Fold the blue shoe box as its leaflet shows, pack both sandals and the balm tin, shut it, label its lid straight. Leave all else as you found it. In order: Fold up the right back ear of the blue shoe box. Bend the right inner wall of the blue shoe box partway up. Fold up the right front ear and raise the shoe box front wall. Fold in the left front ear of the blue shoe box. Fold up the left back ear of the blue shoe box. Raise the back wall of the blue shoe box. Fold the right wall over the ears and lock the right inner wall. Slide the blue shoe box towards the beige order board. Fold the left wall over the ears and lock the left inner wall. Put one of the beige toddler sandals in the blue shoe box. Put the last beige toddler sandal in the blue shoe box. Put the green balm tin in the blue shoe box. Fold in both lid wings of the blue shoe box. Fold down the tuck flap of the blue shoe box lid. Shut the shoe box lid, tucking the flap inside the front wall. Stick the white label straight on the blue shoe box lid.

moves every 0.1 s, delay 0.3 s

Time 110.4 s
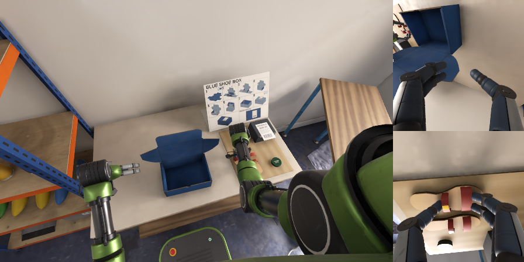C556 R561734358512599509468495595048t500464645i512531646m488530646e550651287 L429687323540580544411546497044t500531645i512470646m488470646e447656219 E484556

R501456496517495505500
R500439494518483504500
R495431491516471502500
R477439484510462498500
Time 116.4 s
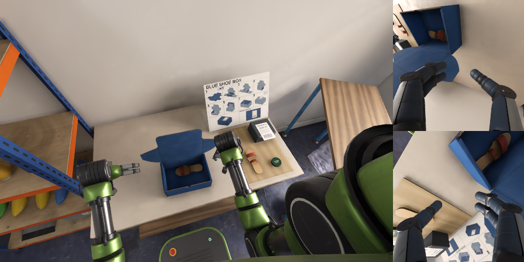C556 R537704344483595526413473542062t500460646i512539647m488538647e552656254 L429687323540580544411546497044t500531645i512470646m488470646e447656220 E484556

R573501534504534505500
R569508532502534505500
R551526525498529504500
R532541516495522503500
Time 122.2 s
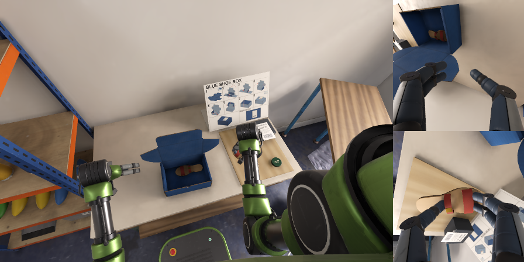C556 R553703350489596527421475555047t500469644i512533646m488534646e551656259 L429687323540580544411546497044t500531645i512470646m488470646e447656219 E484556

R421501476498466496500
R421501477498466496500
R421501478499467495500
R420501479500470496500
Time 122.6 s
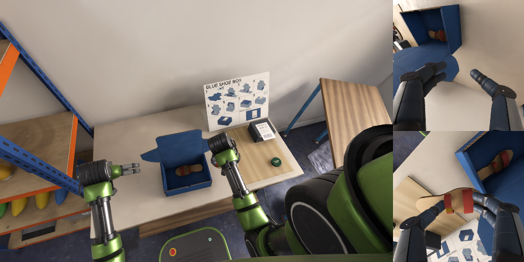C556 R527704339485597518404482521047t500469644i512533646m488534646e553656254 L429687323540580544411546497044t500531645i512470646m488470646e447656219 E484556

R424504480500475497500
R445523486497487496500
R471544492495498493500
R491559498495504494500
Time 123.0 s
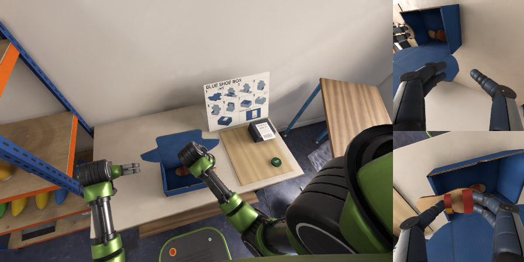C556 R501704331486598512402488483047t500469644i512533646m488534646e550656259 L429687323540580544411546497044t500531645i512470646m488470646e447656219 E484556

R500560500
R504551500
R505540500
R505528500500500500500
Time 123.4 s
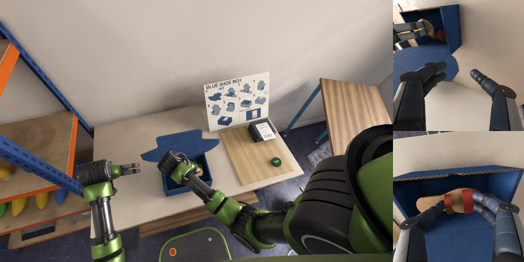C556 R488714327491599507404493473047t500469644i512533646m488534646e542655265 L429687323540580544411546497044t500531645i512470646m488470646e447656219 E484556

R505520500
R503511500
R502505500
hold
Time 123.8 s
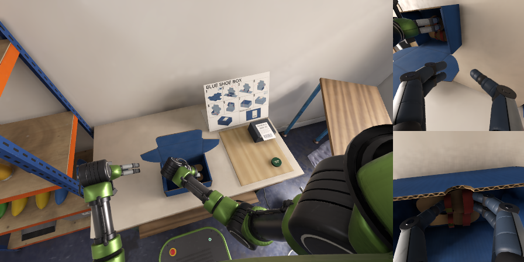C556 R488732327493600506403494476047t500469644i512533646m488534646e540655267 L429687323540580544411546497044t500531645i512470646m488470646e447656219 E484556

hold
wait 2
Rt500506499i500495499m500494499
Rt500499500i500499500m500499500
Rt500498500i500502500m500502500
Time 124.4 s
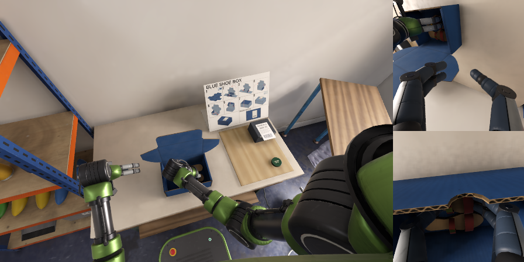C556 R489735328493600506403495476047t500469645i512533646m488534646e540655267 L429687323540580544411546497044t500531645i512470646m488470646e447656219 E484556

Rt500498500i500503500m500503500
Rt500497500i500504500m500504500
Rt500494500i500505500m500505500
Rt500493500i500503500m500503500
Rt500495501m500501500
hold
Rt500498501
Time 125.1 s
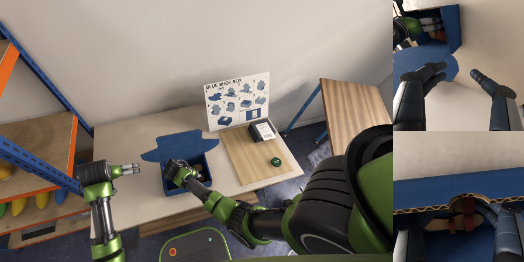C556 R489735328493600506403495476058t500463645i512538646m488539646e540655267 L429687323540580544411546497044t500531645i512470646m488470646e447656219 E484556

R500500499
R499500499
R498499499
R498498499
R499491499
R500481499
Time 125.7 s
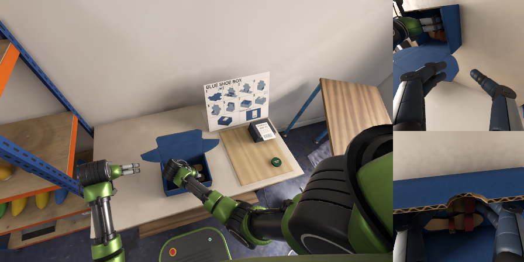C556 R489735328493600506403495476062t500460646i512539646m488539646e540655267 L429687323540580544411546497044t500531645i512470646m488470646e447656219 E484556

R501467499t500501500
R501453499
R501441499501498502500
R501434499503496505500
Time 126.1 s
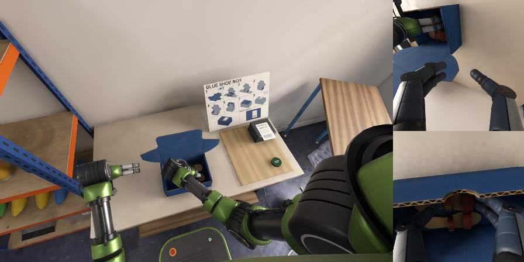C556 R488732327493600506403495476063t500459646i512539646m488539646e540655267 L429687323540580544411546497044t500531645i512470646m488470646e447656219 E484556

R515443503503495505500
R540464510501496499500
R564485517499497495500
R577496520499496495500
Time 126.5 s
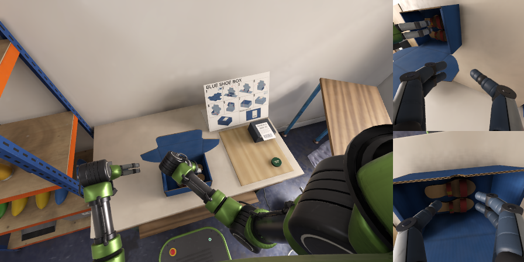C556 R488714327491599507404493474062t500460646i512539646m488539646e543655264 L429687323540580544411546497044t500531645i512470646m488470646e447656219 E484556

R581499521501494497500
R581499521502493498500
R581499521503492499500
R581498521503492499500
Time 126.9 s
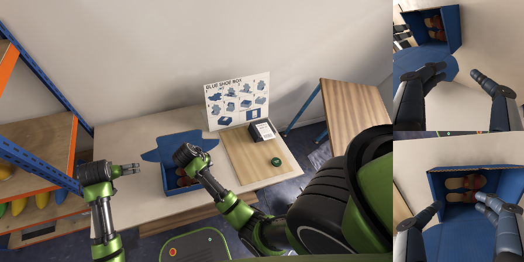C556 R502705332491599507405494470062t500460646i512539646m488539646e550656259 L429687323540580544411546497044t500531645i512470646m488470646e447656219 E484556

R581499521503492499500
R581499521503492498500
R581499520503492498500
R582499518503492499500
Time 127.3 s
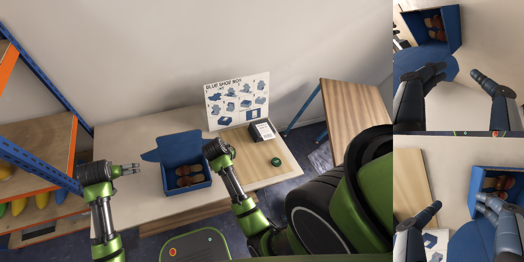C556 R532705340491599507408495461062t500460646i512539646m488539646e554656250 L429687323540580544411546497044t500531645i512470646m488470646e447656219 E484556

R582499516503493499500
R583499515503493499500
R583499514503493499500
R584498514502492499500
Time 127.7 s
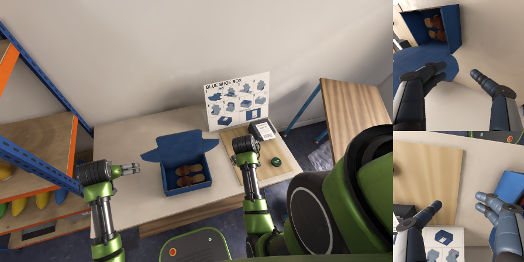C556 R559705348491599509412496452062t500460646i512539646m488539646e551655248 L429687323540580544411546497044t500531645i512470646m488470646e447656219 E484556

R583501513502492499500
R581505513502492499500
R568518510503493499500
R547536506
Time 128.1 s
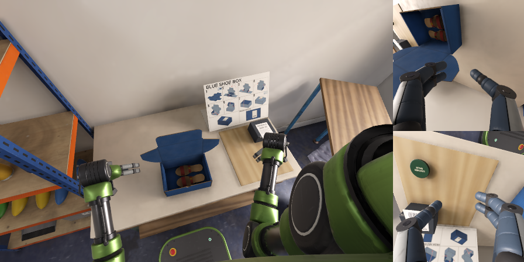C556 R587704353490599510417497445062t500460646i512539646m488539646e550656256 L429687323540580544411546497044t500531645i512470646m488470646e447656219 E484556

R524542502
R509530500
hold
R499502499
